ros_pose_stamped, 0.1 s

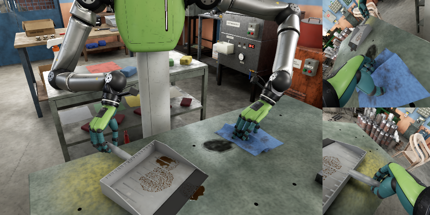R 441 -143 54, 13 17 -98, 78 -63 -1, 16, tips 15 30 124, 21 61 125, 4 62 125, -13 60 122, -28 58 109. L 331 352 15, 0 -1 -100, -41 91 -1, 71, tips 15 -4 124, 21 -102 125, 4 -76 125, -12 -68 122, -28 -104 102. Camera 1110 34 542, -89 0 -46, 1 100 -4
right_pose: {position: {x: 0.4407, y: -0.1427, z: 0.0537}, orientation: {x: -0.898, y: -0.428, z: -0.093, w: 0.048}}
right_gripper: {position: 0.0165}
right_thumb: {thumb_x: 0.0146, thumb_y: 0.0297, thumb_z: 0.1241}
right_index: {index_x: 0.0207, index_y: 0.0608, index_z: 0.1253}
right_middle: {middle_x: 0.0039, middle_y: 0.0616, middle_z: 0.1251}
right_ring: {ring_x: -0.0130, ring_y: 0.0597, ring_z: 0.1221}
right_little: {little_x: -0.0277, little_y: 0.0577, little_z: 0.1092}
left_pose: {position: {x: 0.3312, y: 0.3517, z: 0.0146}, orientation: {x: 0.208, y: -0.978, z: 0.005, w: 0.002}}
left_gripper: {position: 0.0706}
left_thumb: {thumb_x: 0.0146, thumb_y: -0.0038, thumb_z: 0.1242}
left_index: {index_x: 0.0207, index_y: -0.1025, index_z: 0.1253}
left_middle: {middle_x: 0.0040, middle_y: -0.0763, middle_z: 0.1248}
left_ring: {ring_x: -0.0123, ring_y: -0.0684, ring_z: 0.1215}
left_little: {little_x: -0.0283, little_y: -0.1040, little_z: 0.1020}

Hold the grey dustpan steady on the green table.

right_pose: {position: {x: 0.4409, y: -0.1426, z: 0.0539}, orientation: {x: -0.898, y: -0.427, z: -0.092, w: 0.047}}
right_gripper: {position: 0.0014}
right_thumb: {thumb_x: 0.0176, thumb_y: 0.0597, thumb_z: 0.1121}
right_index: {index_x: 0.0197, index_y: 0.0448, index_z: 0.1193}
right_middle: {middle_x: 0.0039, middle_y: 0.0546, middle_z: 0.1221}
right_ring: {ring_x: -0.0123, ring_y: 0.0539, ring_z: 0.1202}
right_little: {little_x: -0.0276, little_y: 0.0575, little_z: 0.1092}
left_pose: {position: {x: 0.3297, y: 0.3522, z: 0.0102}, orientation: {x: 0.209, y: -0.978, z: 0.007, w: 0.004}}
left_gripper: {position: 0.0684}
left_thumb: {thumb_x: 0.0154, thumb_y: -0.0044, thumb_z: 0.1244}
left_index: {index_x: 0.0209, index_y: -0.1040, index_z: 0.1248}
left_middle: {middle_x: 0.0040, middle_y: -0.0723, middle_z: 0.1248}
left_ring: {ring_x: -0.0123, ring_y: -0.0634, ring_z: 0.1215}
left_little: {little_x: -0.0282, little_y: -0.1041, little_z: 0.1020}
